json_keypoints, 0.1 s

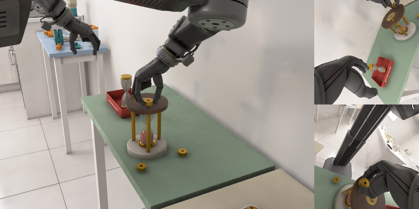R 408 -126 181, 0 0 -100, -79 62 0, 19, tips 12 22 104, 20 53 105, 5 54 105, -8 36 47, -18 35 43. L 437 208 244, 20 24 -95, -77 64 0, 50, tips 13 -7 105, 20 -71 106, 5 -70 105, -8 -34 56, -18 -32 50. Base. Camera -127 -685 533, 65 63 -42, 70 -71 1
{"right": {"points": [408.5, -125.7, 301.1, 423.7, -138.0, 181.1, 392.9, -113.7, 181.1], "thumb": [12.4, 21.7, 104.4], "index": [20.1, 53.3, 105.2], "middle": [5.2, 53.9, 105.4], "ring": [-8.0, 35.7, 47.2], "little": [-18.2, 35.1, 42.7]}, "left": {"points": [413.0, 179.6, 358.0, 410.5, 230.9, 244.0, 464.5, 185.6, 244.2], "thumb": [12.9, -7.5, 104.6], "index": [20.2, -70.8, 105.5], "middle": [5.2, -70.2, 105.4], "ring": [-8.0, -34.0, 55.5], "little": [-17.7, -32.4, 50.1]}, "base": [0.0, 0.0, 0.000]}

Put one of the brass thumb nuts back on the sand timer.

{"right": {"points": [407.8, -125.9, 293.7, 417.2, -133.3, 173.7, 398.3, -118.4, 173.7], "thumb": [14.2, 38.6, 99.5], "index": [18.8, 44.3, 102.3], "middle": [5.0, 45.8, 102.3], "ring": [-8.1, 35.8, 47.1], "little": [-18.0, 35.1, 42.6]}, "left": {"points": [412.9, 179.4, 358.2, 410.4, 230.8, 244.2, 464.5, 185.5, 244.4], "thumb": [13.0, -7.6, 104.6], "index": [20.2, -70.2, 105.5], "middle": [5.2, -69.7, 105.4], "ring": [-8.0, -34.1, 55.6], "little": [-17.5, -32.4, 50.2]}, "base": [0.1, 0.0, 0.000]}
